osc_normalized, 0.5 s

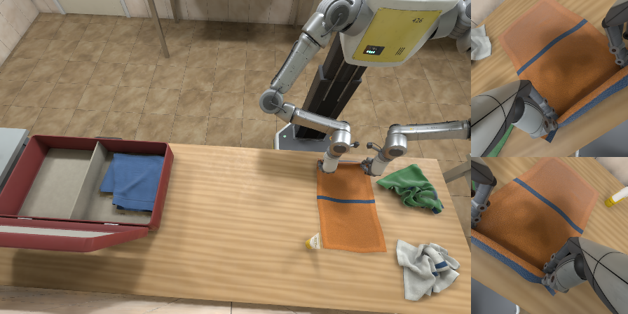R 427 -120 40, -53 1 -85, 85 -1 -53, 0, tips 17 42 135, 26 56 136, 8 58 135, -11 52 132. L 428 75 40, -54 1 -84, -84 1 54, 0, tips 17 -39 135, 25 -53 136, 9 -56 136, -11 -51 132. Base. Camera 969 -557 1117, -45 -2 -89, -6 100 1

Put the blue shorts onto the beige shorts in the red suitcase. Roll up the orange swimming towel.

[0.099, -0.002, 0.019, 0.007, 0.531, -0.001, 1.00, 0.000, 0.000, 0.000, -0.001, 0.002, 0.006, 0.000, 0.000, 0.000, 0.000, 0.000, 0.000, 0.104, -0.002, 0.016, 0.002, 0.525, 0.000, 1.00, 0.000, 0.000, 0.000, 0.000, 0.000, 0.000, 0.000, 0.000, 0.000, 0.000, 0.000, 0.000, 0.000, 0.000, 0.000]
